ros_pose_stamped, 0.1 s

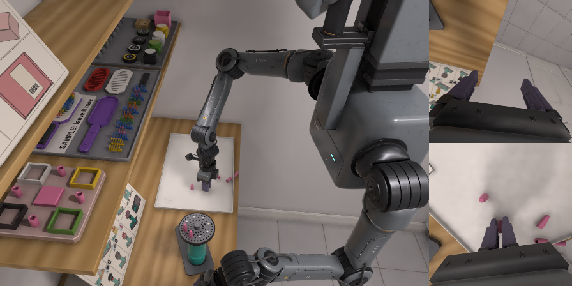R 388 -278 25, 0 0 -100, -47 -88 0, 12. L 478 301 204, 47 6 -88, -2 100 6, 94. Base. Camera 515 698 1175, -11 -73 -67, -99 12 4
right_pose: {position: {x: 0.3880, y: -0.2784, z: 0.0254}, orientation: {x: 0.970, y: -0.241, z: -0.002, w: 0.001}}
right_gripper: {position: 0.0125}
left_pose: {position: {x: 0.4783, y: 0.3012, z: 0.2037}, orientation: {x: -0.001, y: 0.969, z: 0.031, w: 0.245}}
left_gripper: {position: 0.0940}
base: {forward: 0.0000, left: 0.0000, turn_left: 0.000}

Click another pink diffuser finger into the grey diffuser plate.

right_pose: {position: {x: 0.3880, y: -0.2784, z: 0.0563}, orientation: {x: 0.970, y: -0.241, z: -0.003, w: 0.001}}
right_gripper: {position: 0.0004}
left_pose: {position: {x: 0.4784, y: 0.3011, z: 0.2037}, orientation: {x: -0.001, y: 0.969, z: 0.031, w: 0.245}}
base: {forward: 0.0000, left: -0.0001, turn_left: 0.000}
